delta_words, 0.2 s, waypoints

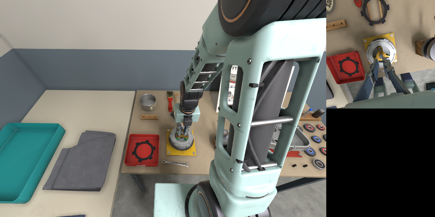R 95 612 356, 0 100 0, 100 0 5, 16. Base. Camera 752, 0 77 63, 100 0 0

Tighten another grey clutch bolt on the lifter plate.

R right 7 ccw 25 B500500500
